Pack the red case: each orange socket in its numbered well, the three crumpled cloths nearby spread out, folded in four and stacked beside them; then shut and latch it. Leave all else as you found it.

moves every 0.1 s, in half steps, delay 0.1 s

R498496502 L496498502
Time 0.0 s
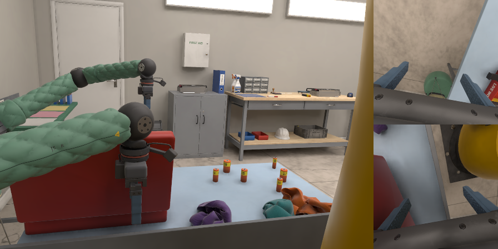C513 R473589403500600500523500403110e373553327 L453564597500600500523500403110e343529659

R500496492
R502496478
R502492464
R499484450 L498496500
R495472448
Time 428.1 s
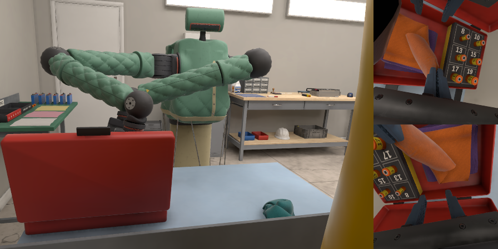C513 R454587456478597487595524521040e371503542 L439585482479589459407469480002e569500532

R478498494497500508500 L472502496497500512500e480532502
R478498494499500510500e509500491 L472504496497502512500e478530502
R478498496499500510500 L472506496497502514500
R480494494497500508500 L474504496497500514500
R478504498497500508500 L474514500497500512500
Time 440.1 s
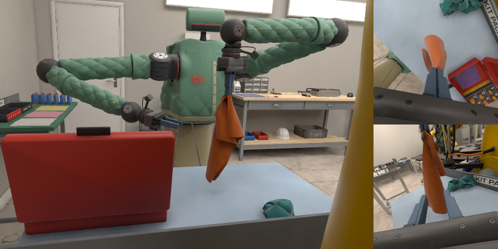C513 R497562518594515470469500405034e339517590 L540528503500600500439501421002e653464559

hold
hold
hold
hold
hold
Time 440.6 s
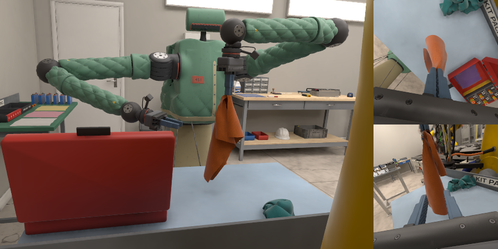C513 R497562518594515470469500405034e339517590 L540528503500600500439501421002e653464559

R504498502 L502494504
R504500500 L502488504
R506500499500498500500 L502482502
R506500497500496500500 L502476502
R508502495500494502500 L502470504
R509504493500494502500 L502464504
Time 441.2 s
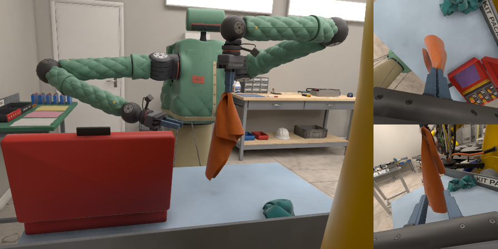C513 R498562516595515471471500404034e339517588 L540524503500600500439501421002e653462560

R511502489500494500500 L502458502
R511502487500492500500 L502454504e488484499
R511504487500492500500 L502450504e488480501
R509504489500492500500 L502450504e490482501
R509504489500492500500 L502450504
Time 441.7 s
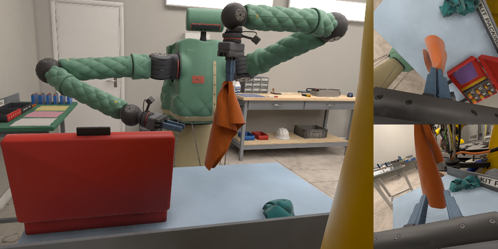C513 R500564512596515478478500402034e342516581 L540513503500600500439500421002e652456562

R511502487498492500500 L502450504
R511502487500492500500 L502450502
R509502485500492500500 L502452502
R511502487500492500500 L502452504
R511504487500492500500 L502450504
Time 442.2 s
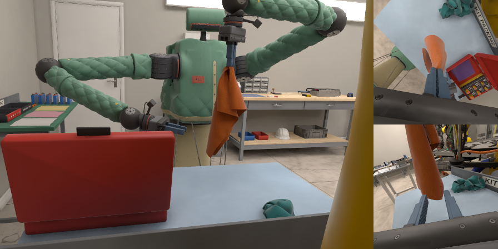C513 R503565508598515486486500401034e346516575 L540500503500600500439501421002e651451564

R509502489500494500500 L502454504e486484501
R509500491500494500500 L501462506
R507500495500494500500 L502468504
R505500494 L502474504
R504500496498498502500 L504480502
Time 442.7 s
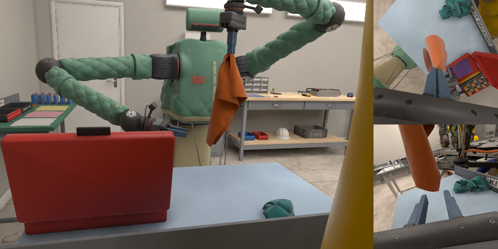C513 R504567504599515492492500400034e348516570 L540490503500600500439500421002e650447566

R504498498 L504486502
R504496500500498500500 L502492504
hold
hold
hold
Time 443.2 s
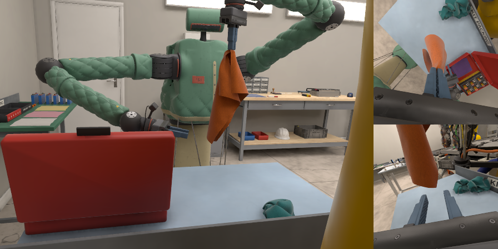C513 R505567504599515493493500400034e349515569 L540488503500600500439501421002e649446566

hold
hold
hold
hold
hold
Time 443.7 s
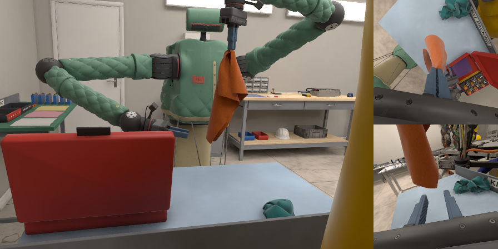C513 R505567504599515493493500400034e349515569 L540488503500600500439501421002e649446566

hold
R502498504 L502496504500502502500
L502496504500504502500
R504498502 L504498502500506500500
R504498502500498498500 L504498502500510500500
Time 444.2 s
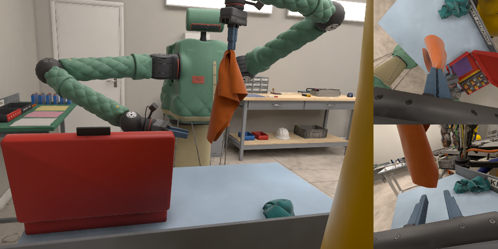C513 R505567504599515493493500400034e349515569 L540488503500600501436500423002e650447566

R504498502 L502496504500514500500
R504500500500498498500 L502496504498518500500
R506500501 L502496504498522500500
R506500503498496498500 L502498504500524500500
R506500503498496498500 L502498502500524500500e491514485
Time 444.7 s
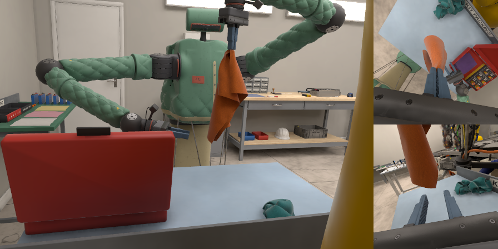C513 R506568504599513495495500400034e350517567 L540488503500600500424500435002e650449565

R506500503500496498500 L502498502500526500500
R508500503500496498500 L502496504500526500500
R508500503500496498500 L502496504500528500500
R508500501500496496500 L502496504500528500500
R506500501500496496500 L502498504500528500500
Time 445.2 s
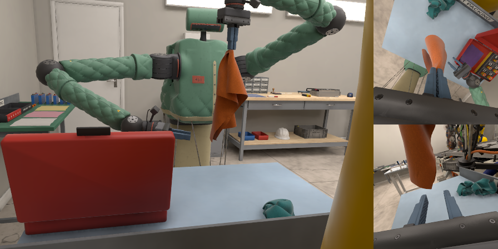C513 R508568503599510499499500400034e352518565 L540488503500600500410500457002e650452563

R506500501500496498500 L502498504500526500500e493514487
R508500503500496498500 L502498504500526500500
R508500503500496498500 L502496504500528500500
R506500503498496498500 L502496504500528502500
R506500501498496498500 L502496502500526502500
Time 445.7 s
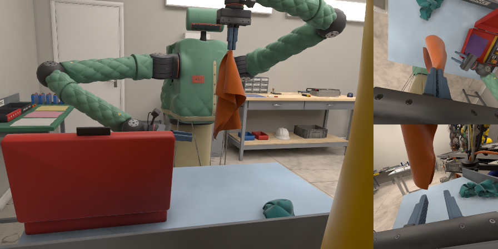C513 R509569503600508503503500400034e353519563 L540488503500600500401500484002e651455562

R508502501500498496500 L504498502500526500500
R508500503500498496500 L502498504500526500500
R506500503500496498500 L502498504500528500500e491512489
R506500503500496498500 L502496504500528500500
R508500503500496498500 L502496504500526500500
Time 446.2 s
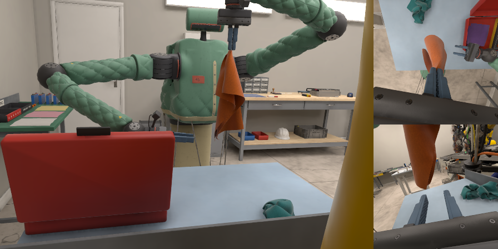C513 R510570503600505506506500400034e355521561 L540488503500600500400500507002e651457561

R508500501500496498500 L502496504498526500500
R506500501500496498500 L502496504498528500500
R506500503500496496500 L502498504500528500500
R508500503 L502498502500526500500
R508500503498496498500 L502498502500526500500
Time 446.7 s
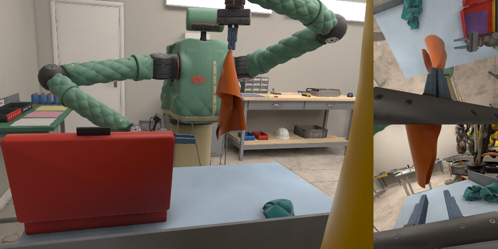C513 R512571503600502510510500400034e357522558 L540488503500600500405500532002e651460559

R506500503498496498500 L502496504500524500500
R506500501500498498500 L502496504500522500500e493510491
R504498500500498498500 L502498504500518500500
R504498502500498498500 L502498504500516500500
R504498502500498498500 L502496504500512500500
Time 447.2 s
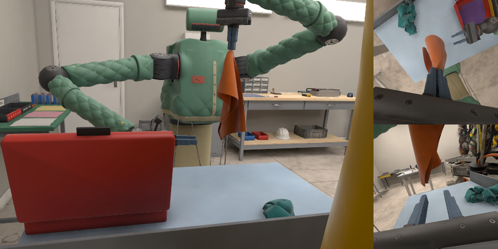C513 R513572502599500512512500401034e358523557 L540488503500600500414500551002e650462558

R504498502 L502496504500508500500
L502498504500506500500
hold
hold
hold
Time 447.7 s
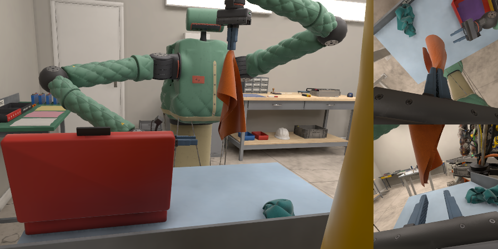C513 R513572502599500513513500401034e359523556 L540488503500600500416500554002e650462558

hold
hold
hold
hold
hold
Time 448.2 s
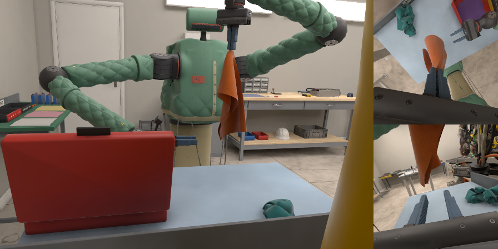C513 R513572502599500513513500401034e359523556 L540488503500600500416500554002e650462558

hold
hold
L504496502500502500500
R504496502 L504496502500506500500
R504494500500500502500 L502496504500508500500
R504492498 L502498504500512500500
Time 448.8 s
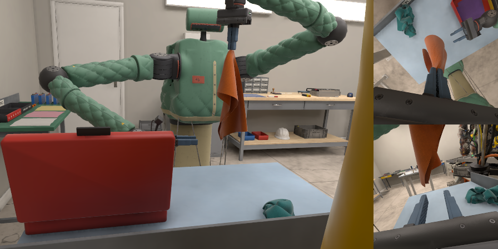C513 R513572502599500513513500401034e359523556 L540488503500600500418500557002e650462558

R502492498500502502500 L502498504498516500500e492490499
R502492498500502502500 L502496504498520502500e493474507
R504488498500502504500 L501494506500524502500
R504488496500502504500 L502496504500526500500
R505488492500504504500 L502498500500528500500e489512487
